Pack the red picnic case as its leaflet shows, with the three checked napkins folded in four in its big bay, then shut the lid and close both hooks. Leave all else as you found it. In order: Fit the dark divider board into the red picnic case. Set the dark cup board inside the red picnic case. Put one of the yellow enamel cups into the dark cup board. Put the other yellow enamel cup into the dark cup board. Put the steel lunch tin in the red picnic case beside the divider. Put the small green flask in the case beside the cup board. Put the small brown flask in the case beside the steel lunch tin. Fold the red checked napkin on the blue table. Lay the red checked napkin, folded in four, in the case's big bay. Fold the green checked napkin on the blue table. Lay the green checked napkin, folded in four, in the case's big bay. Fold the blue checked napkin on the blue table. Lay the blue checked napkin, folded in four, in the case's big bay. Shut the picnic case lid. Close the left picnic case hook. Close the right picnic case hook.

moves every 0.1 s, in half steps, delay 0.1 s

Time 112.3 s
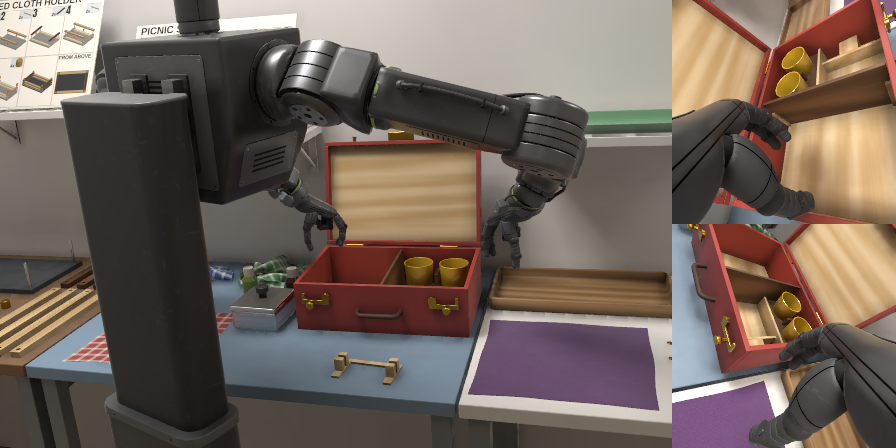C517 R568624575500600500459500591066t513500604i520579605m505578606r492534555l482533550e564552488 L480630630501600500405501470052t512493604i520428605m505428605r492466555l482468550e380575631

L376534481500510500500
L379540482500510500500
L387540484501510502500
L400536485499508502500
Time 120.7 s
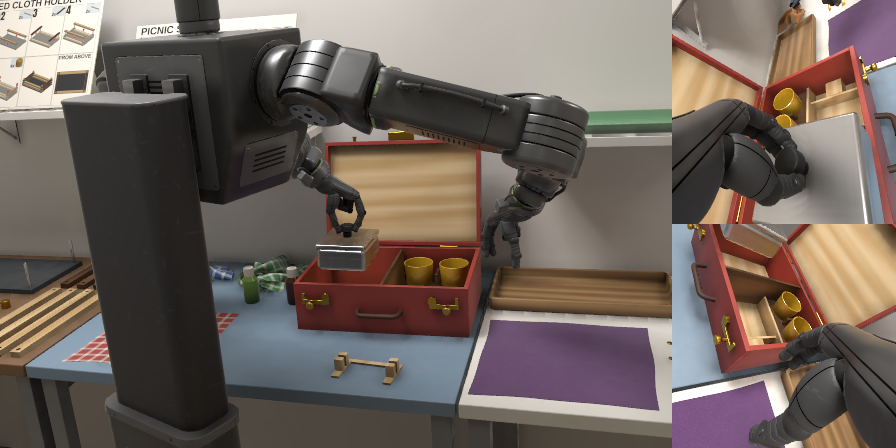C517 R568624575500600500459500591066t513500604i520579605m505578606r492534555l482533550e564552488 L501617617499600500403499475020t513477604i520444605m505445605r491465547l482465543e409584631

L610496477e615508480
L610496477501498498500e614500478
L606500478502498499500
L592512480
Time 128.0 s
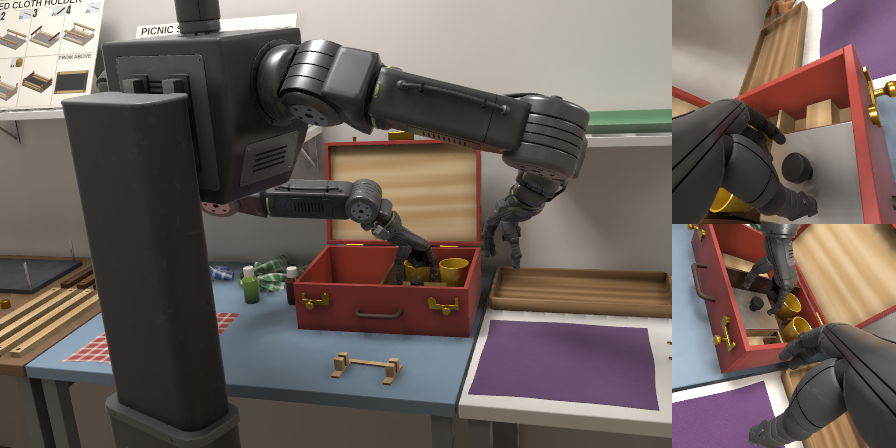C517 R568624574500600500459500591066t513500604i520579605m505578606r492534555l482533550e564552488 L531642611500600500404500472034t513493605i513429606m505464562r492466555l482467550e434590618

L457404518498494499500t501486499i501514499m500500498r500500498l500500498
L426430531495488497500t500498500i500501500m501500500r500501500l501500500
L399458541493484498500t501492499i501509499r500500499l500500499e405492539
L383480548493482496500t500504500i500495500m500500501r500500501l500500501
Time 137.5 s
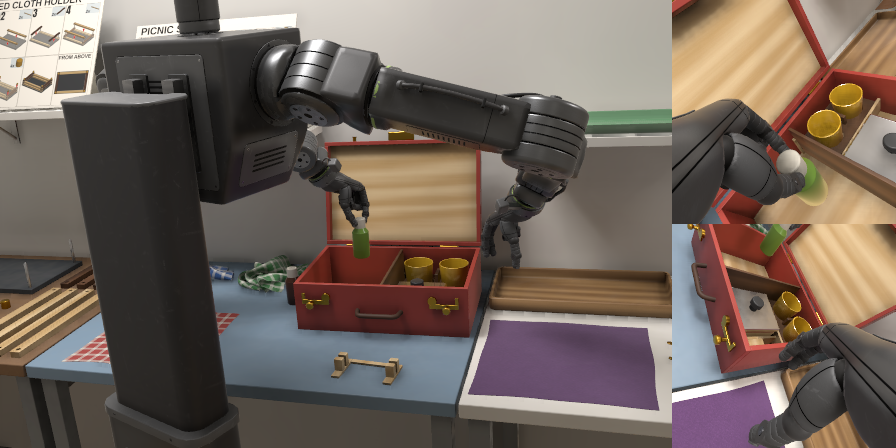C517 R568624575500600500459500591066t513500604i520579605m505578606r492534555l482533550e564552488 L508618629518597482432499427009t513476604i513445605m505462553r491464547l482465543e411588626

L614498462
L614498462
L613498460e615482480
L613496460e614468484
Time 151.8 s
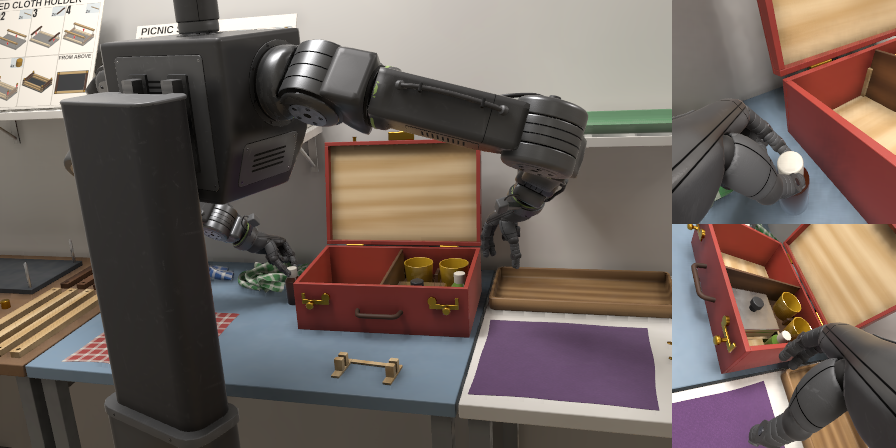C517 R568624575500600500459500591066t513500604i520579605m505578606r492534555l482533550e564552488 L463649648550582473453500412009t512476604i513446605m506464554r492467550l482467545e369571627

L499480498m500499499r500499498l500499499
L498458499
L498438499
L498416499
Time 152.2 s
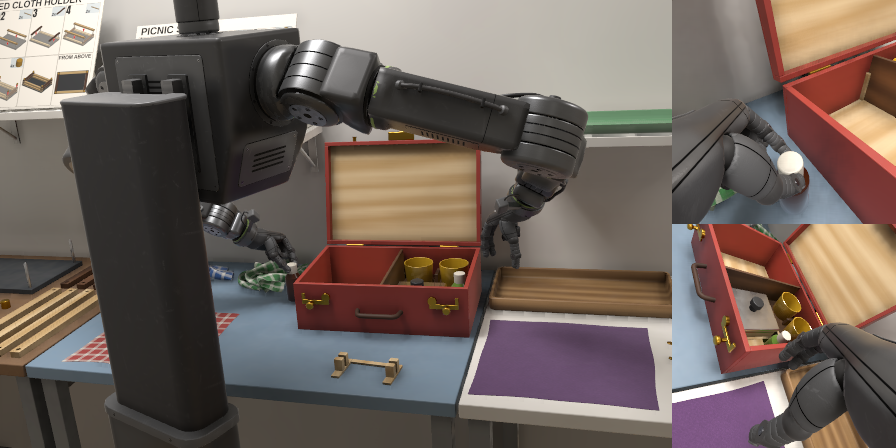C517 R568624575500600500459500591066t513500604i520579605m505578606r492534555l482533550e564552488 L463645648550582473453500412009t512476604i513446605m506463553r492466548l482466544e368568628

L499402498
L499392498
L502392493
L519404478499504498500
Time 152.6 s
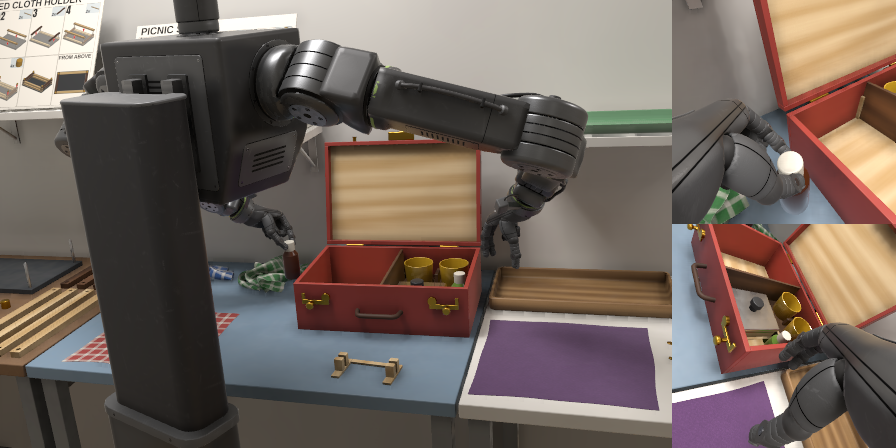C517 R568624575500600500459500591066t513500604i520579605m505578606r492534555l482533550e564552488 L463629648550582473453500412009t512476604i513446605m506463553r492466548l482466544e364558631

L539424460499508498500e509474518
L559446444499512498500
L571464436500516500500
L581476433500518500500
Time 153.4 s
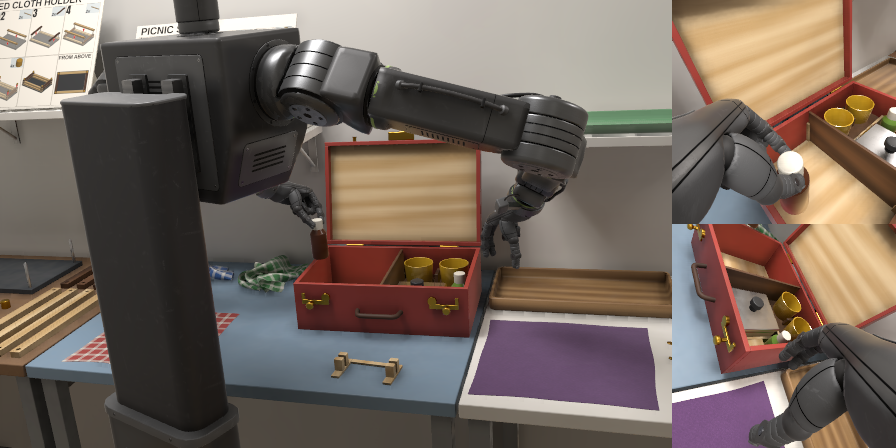C517 R568624575500600500459500591066t513500604i520579605m505578606r492534555l482533550e564552488 L484618631546582466440500420009t512476604i513446605m506463553r492466548l482466544e377563637

L597500447500522500500e597538520
L597500447500522500500e601532519
L597500447500520500500e602528515
L597498447500520500500e605524510
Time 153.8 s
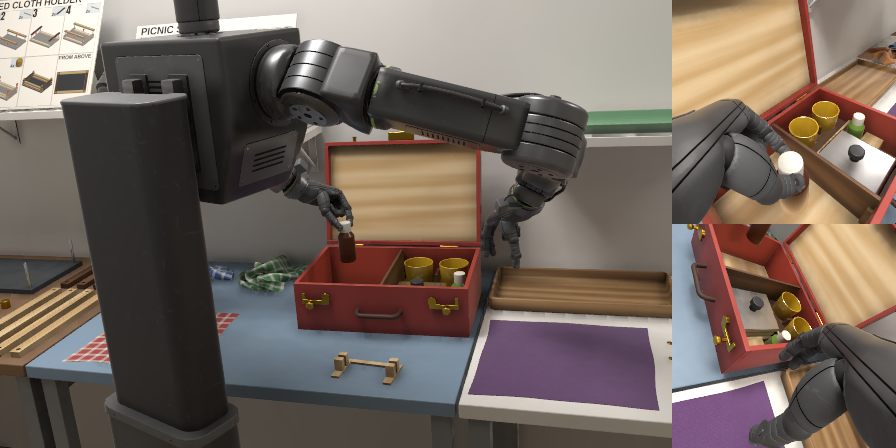C517 R568624575500600500459500591066t513500604i520579605m505578606r492534555l482533550e564552488 L500618623542582461431500427009t512476604i513446605m506463553r492466548l482466544e392569640

L597498446500520500500e605520505
L597498446500520500500e607516503
L597498447499520498500e608512499
L597500447499520498500e609506494
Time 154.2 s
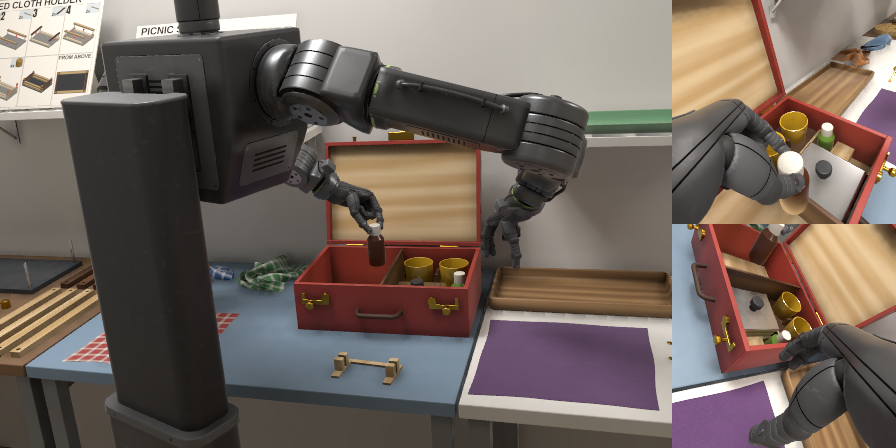C517 R568624575500600500459500591066t513500604i520579605m505578606r492534555l482533550e564552488 L515618615537582456424499435009t512476604i513446605m506463553r492466548l482466544e409572640

L595498448499520498500t503483495r500499499l500499499
L595498448502520499500
L595498448502522499500
L595498448502522499500
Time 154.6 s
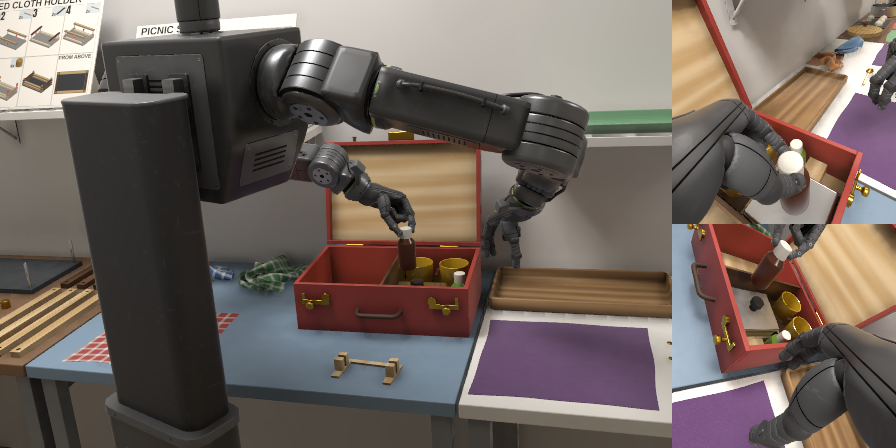C517 R568624575500600500459500591066t513500604i520579605m505578606r492534555l482533550e564552488 L530618607532582452417500444009t513476604i513446605m506463553r492465547l482465543e425572638

L594502449500520500500
L584518453499518498500
L570536459499514498500
L545558469e561512460
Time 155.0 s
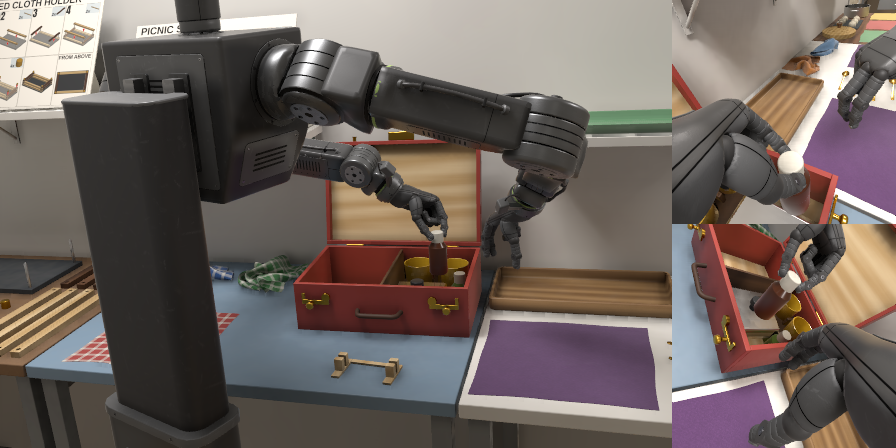C517 R568624574500600500459500591066t513500604i520579605m505578606r492534555l482533550e564552488 L544621599527582449412500453009t513476604i513446605m506463553r492465547l482465543e440571633

L525572478
L510574485
L503566489
L500548492
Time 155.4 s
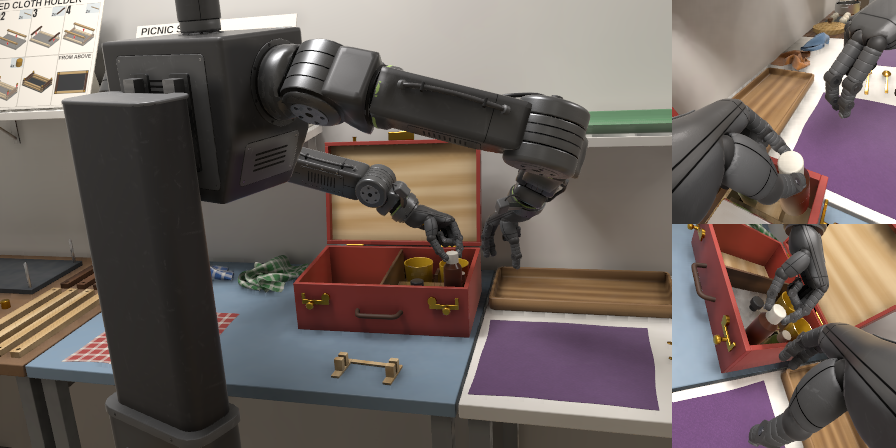C517 R568624575500600500459500591066t513500604i520579605m505578606r492534555l482533550e564552488 L548632596526582448411500455009t513476604i513446605m506463553r492465547l482465543e445574628

L500532492
hold
hold
hold
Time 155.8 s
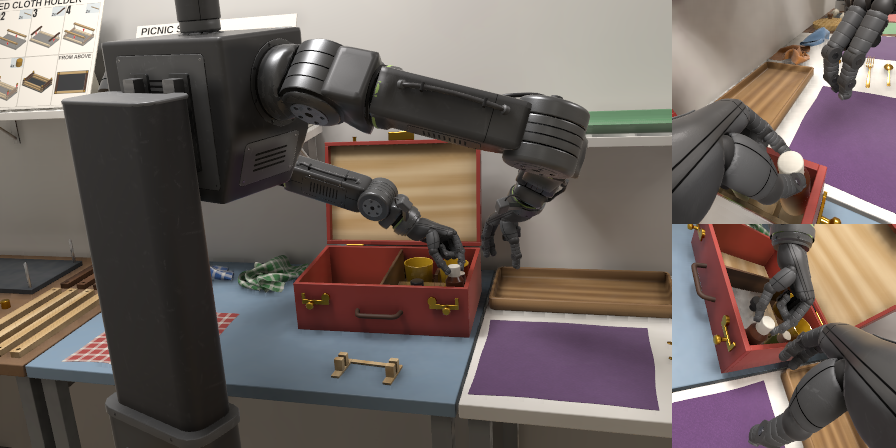C517 R568624574500600500459500591066t513500604i520579605m505578606r492534555l482533550e564552488 L548636595526582449411500455009t513476604i513446605m506463553r492465547l482465543e446576625

Lt501483494r500499500
hold
hold
hold
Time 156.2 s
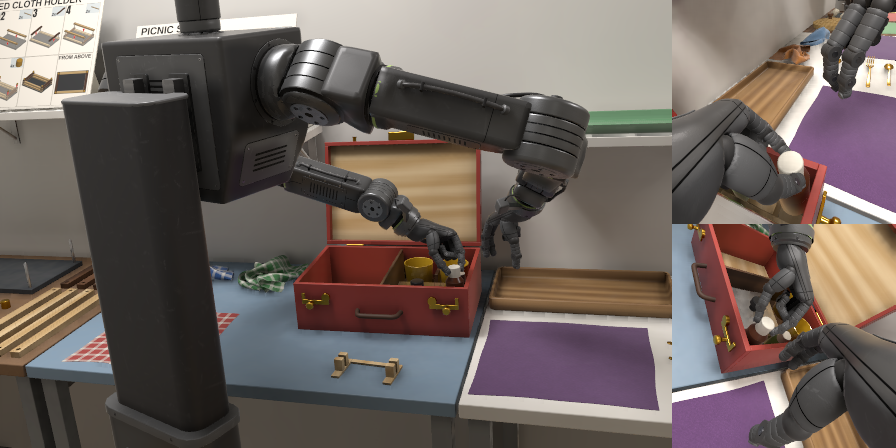C517 R568624575500600500459500591066t513500604i520579605m505578606r492534555l482533550e564552488 L548636595526582449411500455009t513476604i513446605m506463553r492464547l482465543e446577625

hold
L496498499
L494498500
hold
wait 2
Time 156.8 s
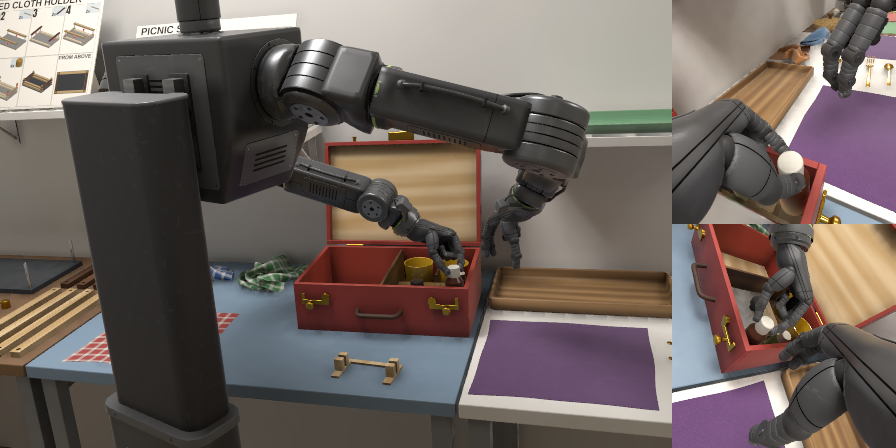C517 R568624575500600500459500591066t513500604i520579605m505578606r492534555l482533550e564552488 L548636595526582449411500455009t513476604i513446605m506463553r492464547l482465543e446577625

hold
L498500501
L498502501
L498508501
L496514501
L496520501
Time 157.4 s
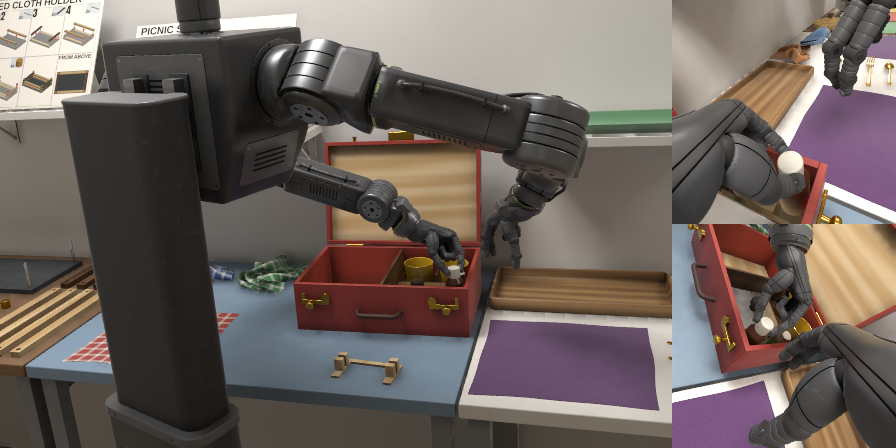C517 R568624575500600500459500591066t513500604i520579605m505578606r492534555l482533550e564552488 L548637596526582449411500455009t513476604i513446605m506463553r492464547l482465543e446577625

L496524501
L498524501
L496526501
L496526501
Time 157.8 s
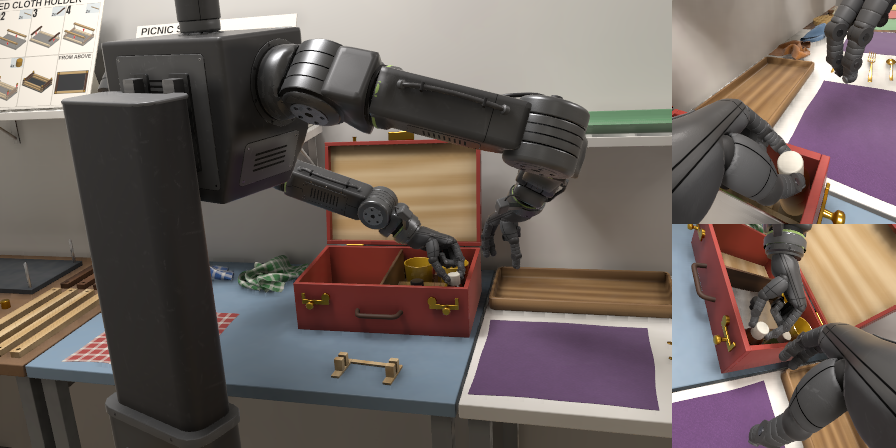C517 R568624575500600500459500591066t513500604i520579605m505578606r492534555l482533550e564552488 L548641596526582448411500455009t513476604i513446605m506463553r492464547l482465543e447578623

L496528499
L498526499
L498522499
L498516499
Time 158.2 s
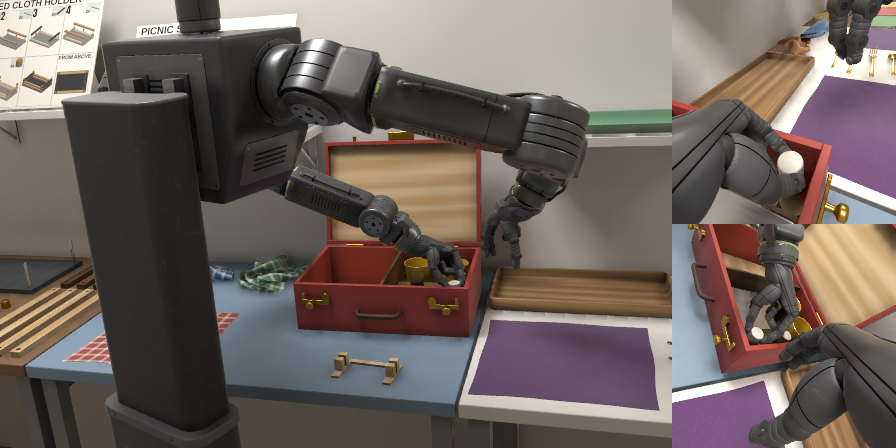C517 R568624575500600500459500591066t513500604i520579605m505578606r492534555l482533550e564552488 L548645596526582448411500455009t513476604i513446605m506463553r492464547l482465543e448579621

L496510499
L496506499
hold
hold
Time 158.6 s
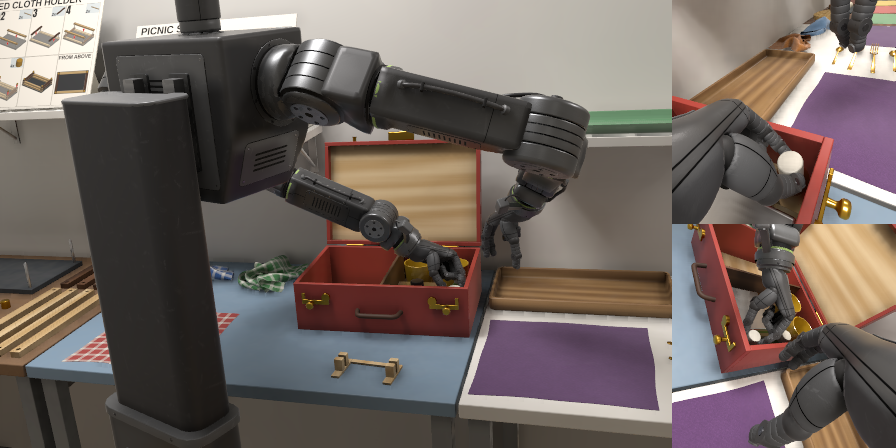C517 R568624575500600500459500591066t513500604i520579605m505578606r492534555l482533550e564552488 L548647596526582449411500455009t513476604i513446605m506463553r492464547l482465543e448580620

hold
Lt500488497i502513496
Lt500496499i501505499
Lt500501500i500499500
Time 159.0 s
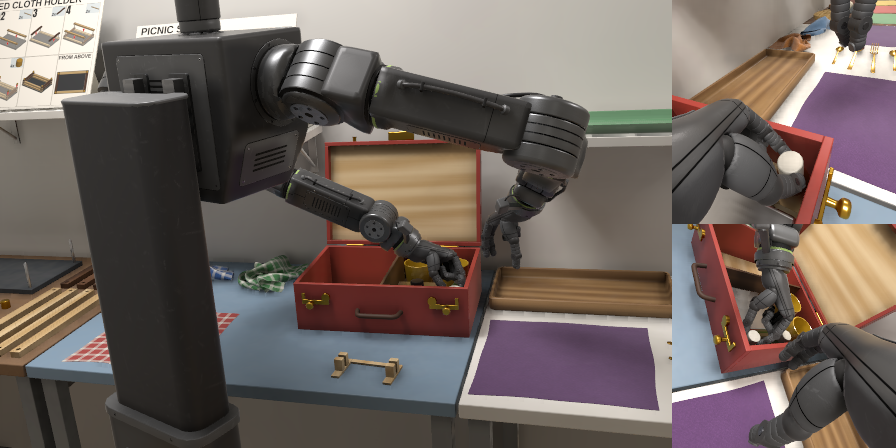C517 R568624574500600500459500591066t513500604i520579605m505578606r492534555l482533550e564552488 L548647596526582449411500455010t512477604i513446605m506463553r492464547l482465543e448580620

Lt500501500
Lt500501500i500498500
Lt500501500i500498500
Lt500501500
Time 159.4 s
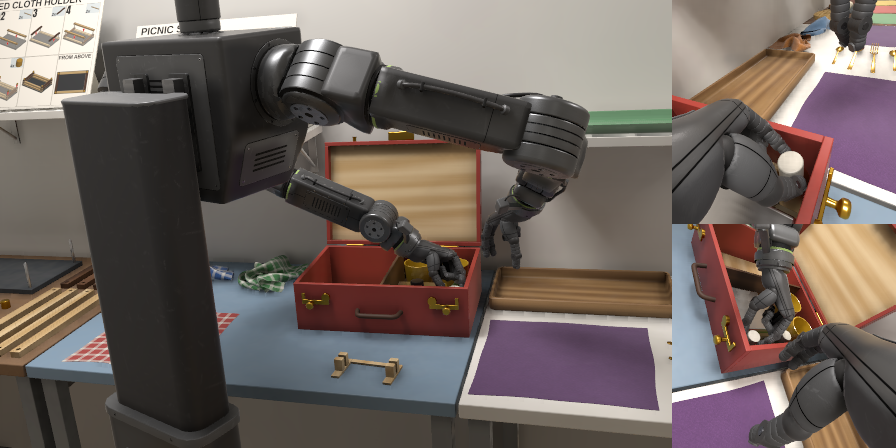C517 R568624575500600500459500591066t513500604i520579605m505578606r492534555l482533550e564552488 L548647596526582449411500455013t512479604i513443605m506463553r492464547l482465543e448580620

hold
Lm500501502r500500501l500500501
Lm500500505r500501504l501502502
Lm500501506r500501503l500502504
Lm500500505r500502505l500501503
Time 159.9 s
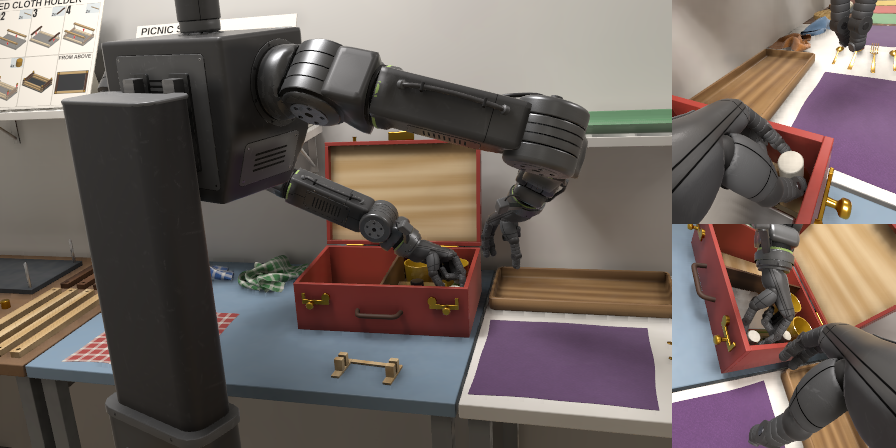C517 R568624575500600500459500591066t513500604i520579605m505578606r492534555l482533550e564552488 L548647596526582449411500455014t512479604i513442606m506463557r492465550l482467545e448580620

Lm500500504r500500503
Lm500500502r499500503l500500501
Lm500500502r500500502l500500501
Ll500500501
L498492499r500500501l501500501
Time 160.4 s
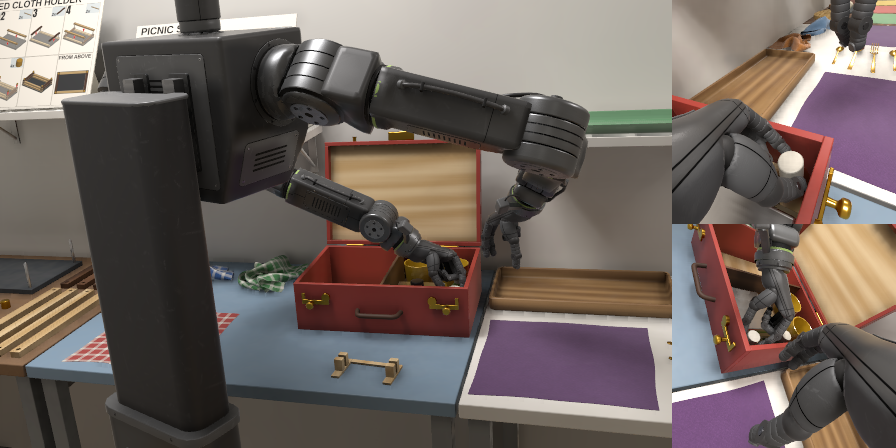C517 R568624574500600500459500591066t513500604i520579605m505578606r492534555l482533550e564552488 L548647596526582449411500455014t512479604i513442606m506464562r492466554l482467548e448580620

L498486499r500500501l501500501
L498472499l500500501
L496458499l500500502
L496444501i500499500
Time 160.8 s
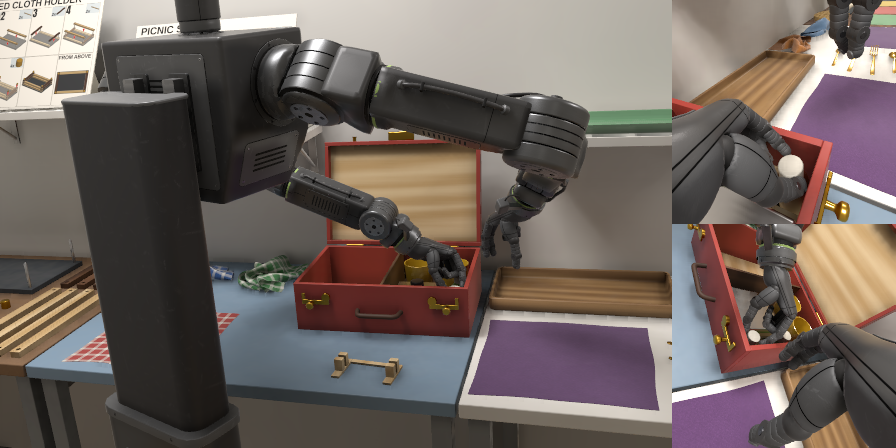C517 R568624575500600500459500591066t513500604i520579605m505578606r492534555l482533550e564552488 L548644596526582449411500454014t512479604i513442605m506464562r492466555l482467549e447579622

L492436502e488476532
L486432502
L478432504
L474436505
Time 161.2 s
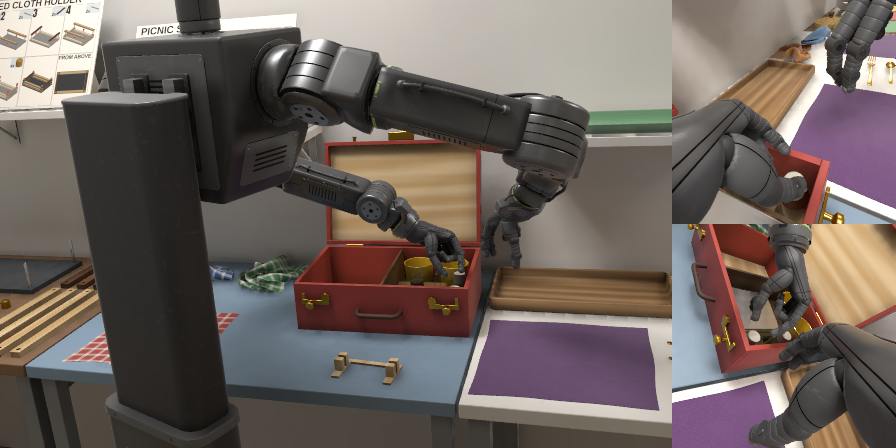C517 R568624575500600500459500591066t513500604i520579605m505578606r492534555l482533550e564552488 L547634596526582449411500454014t512479604i513441606m506464562r492466555l482467550e444576627

L474442505
L479456506
L484468502
L488482501
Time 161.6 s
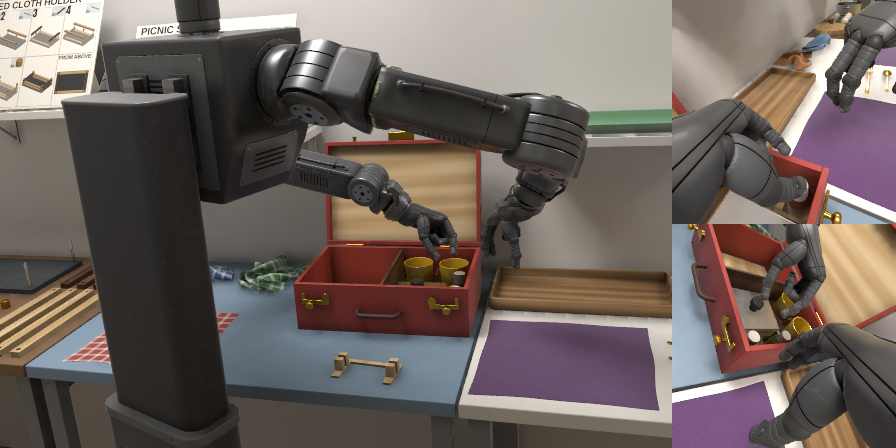C517 R568624575500600500459500591066t513500604i520579605m505578606r492534555l482533550e564552488 L544627597527582449411500454014t512479604i513441606m506464562r492466555l482467550e441574631

hold
hold
hold
hold
B500501501
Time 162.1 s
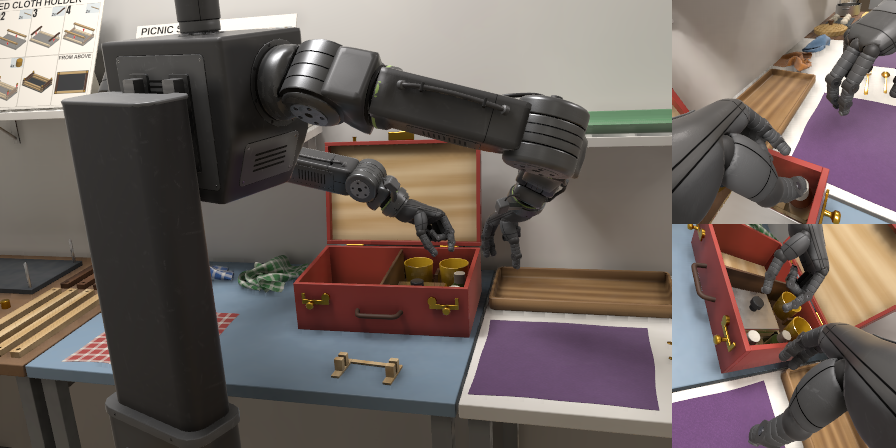C517 R568624574500600500459500591066t513500604i520579605m505578606r492534555l482533550e564552488 L543626597526582449411500454014t512479604i513441606m506464562r492466555l482467550e440574632

B497506506
L498498501 B491516515
L494496502500500500500 B483527526
B476538537
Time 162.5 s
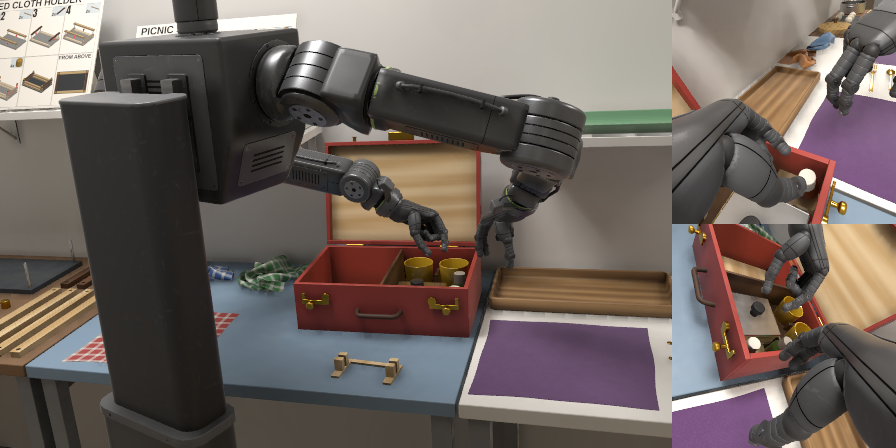C517 R561625580499600500456500590066t513500604i520579605m505578606r492534555l482533550e559552493 L535626602528582450413500451014t512479604i513441606m506464562r492466555l482467550e429573633

L485494500 B471546545
B467552551
B465555554
B464556555
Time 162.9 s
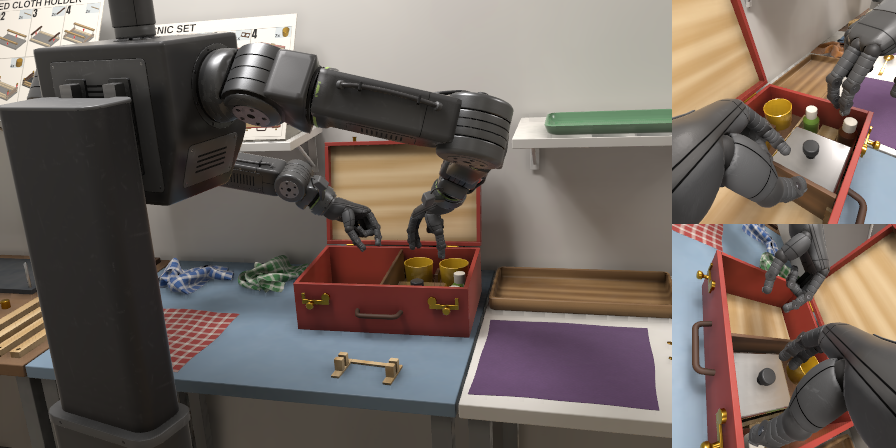C517 R526624599500600500444500583066t513500604i520579605m505578606r492534555l482533550e538552512 L498626617535582454421500439014t512479604i513441606m506464562r492466555l482467550e390573632

B465554553
B468549549
B473542542
B479534534
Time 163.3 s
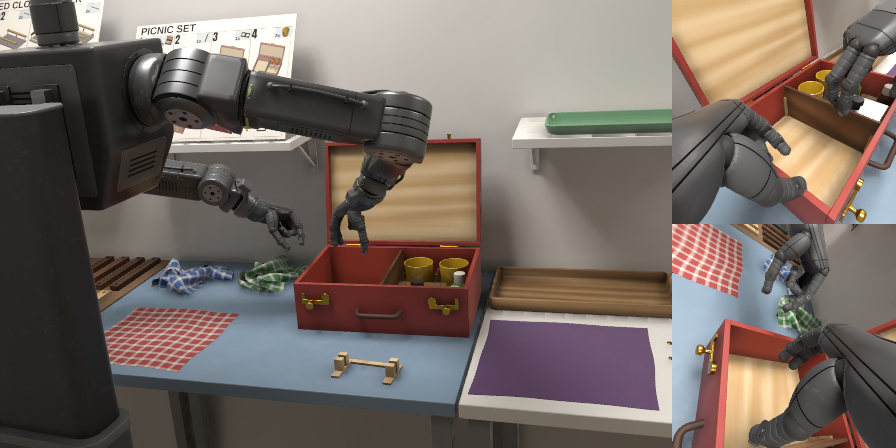C517 R487624612500600500432500573066t513500604i520579605m505578606r492534555l482533550e515552528 L456626626542582460431500428014t512479604i513441606m506464562r492466555l482467550e353573625

B486524523
B493512512
hold
hold
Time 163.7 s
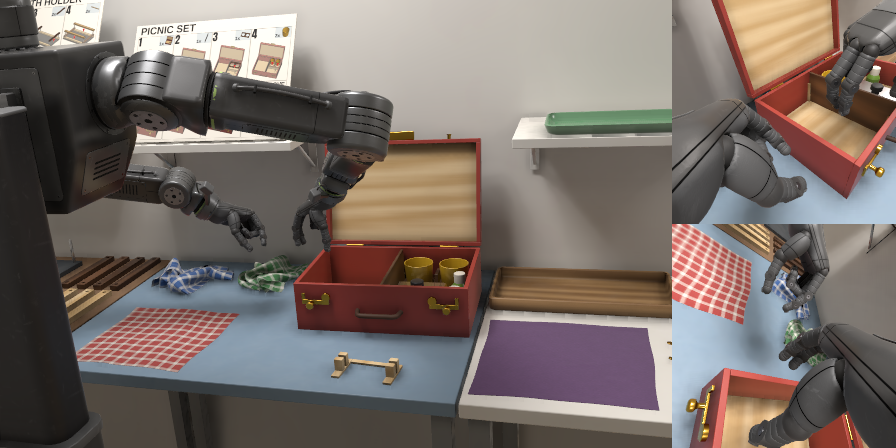C517 R479624615500600500429500571066t513500604i520579605m505578606r492534555l482533550e507552532 L448626627543582461433500426014t512479604i513441606m506464562r492466555l482467550e341573622

hold
hold
hold
hold
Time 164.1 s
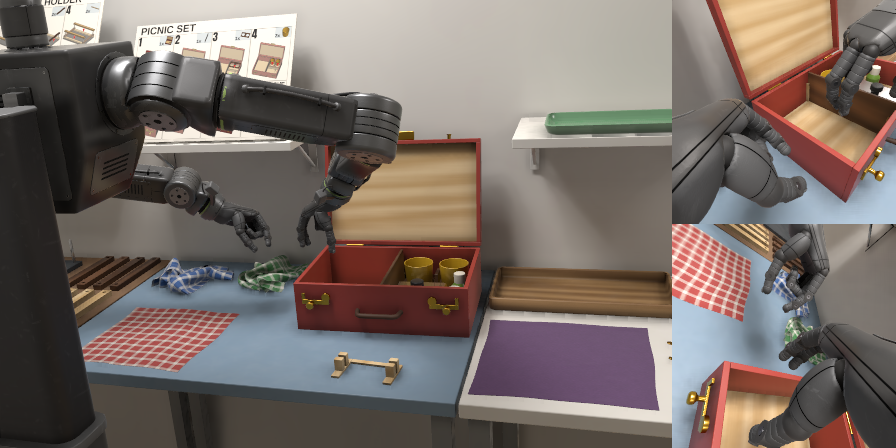C517 R481624614500600500429500571066t513500604i520579605m505578606r492534555l482533550e508552532 L449626627543582461433500426014t512479604i513441606m506464562r492466555l482467550e341573622

hold
hold
hold
Ri499501500m500498499
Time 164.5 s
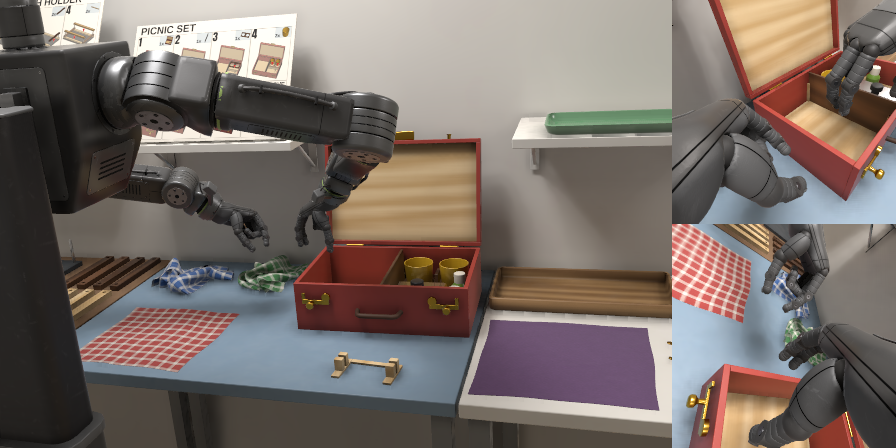C517 R481624614500600500429500571066t513500604i520579605m505578606r492534555l482533550e508552532 L449626627543582461433500426014t512479604i513441606m506464562r492466555l482467550e341573622

Rt500497500i497504500m499485495
Rt500493500i495507500m499469483
Rt500491499i494508499m500463465
Rt500493499m501476466
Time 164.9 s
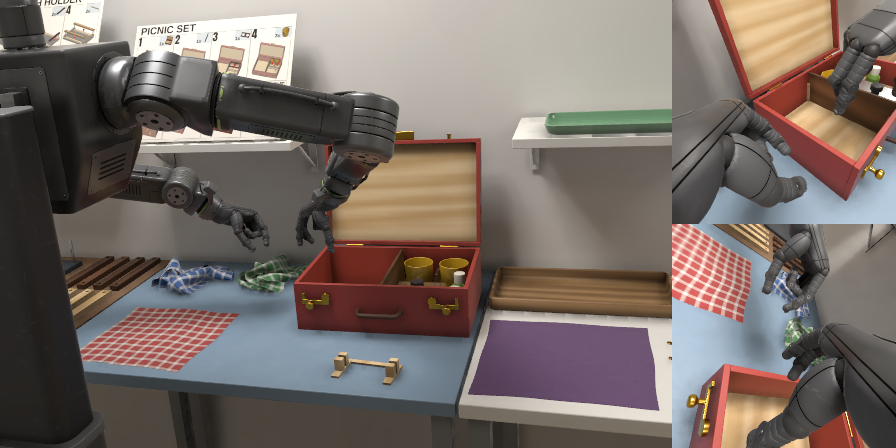C517 R480624614500600500429500571061t512493604i515587605m504546587r492534555l482533550e508552532 L449626627543582461433500426014t512479604i513441606m506464562r492466555l482467550e341573622

Rm501490479
Ri499501499
Rm500499495
hold
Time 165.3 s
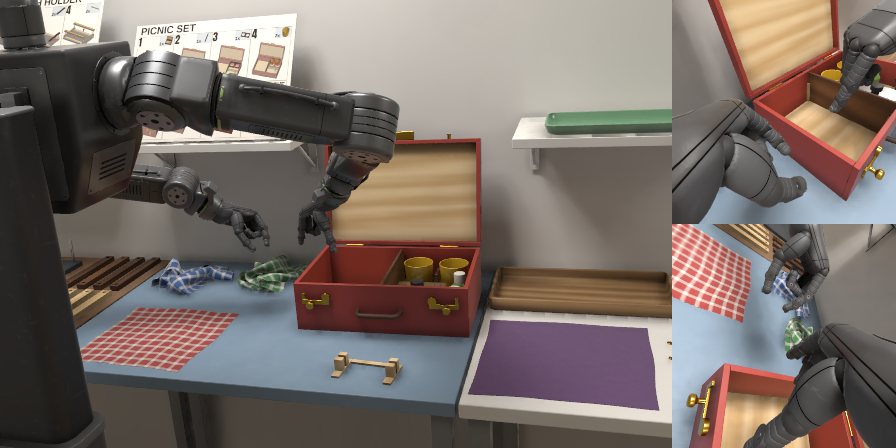C517 R481624614500600500429500571059t512490603i513586605m505537565r492534555l482533550e508552532 L449626627543582461433500426014t512479604i513441606m506464562r492466555l482467550e341573622

Ri500503499m500500497
hold
hold
hold
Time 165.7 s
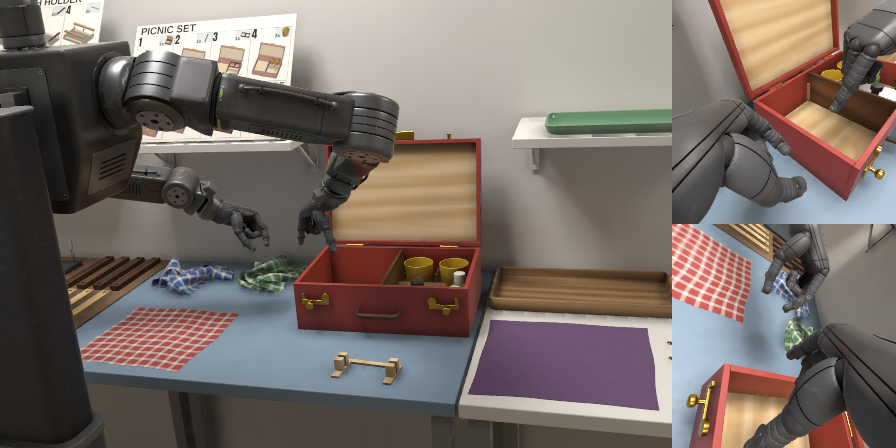C517 R481624614500600500429500571060t512489603i513588604m505537562r492534555l482533550e508552532 L449626627543582461433500426014t512479604i513441606m506464562r492466555l482467550e341573622

R491498496t500509501i500495501 L486498496502502501500t501504500i500497500
R481500493502498499500t500514501i500489501 L475500493505504503500
R465500485503494497500t500515501i500488501 L451502487510510507500t500503500
R448502477505492496500t500512500i500492499 L428504481515516510500
R429504470505490495500t500512500i500492499 L404506475520520513500
